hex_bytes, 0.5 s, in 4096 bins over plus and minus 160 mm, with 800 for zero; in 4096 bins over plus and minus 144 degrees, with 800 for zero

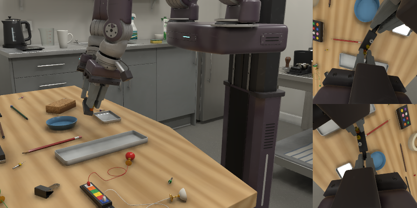R -218 242 960, -18 89 -42, -90 -32 -30, 11. L -183 244 880, -36 93 10, 77 24 59, 11. Base. Camera 355, 0 27 96, 100 0 0

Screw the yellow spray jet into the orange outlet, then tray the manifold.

800800800800800800EE5806804804804801B7FE81800800800
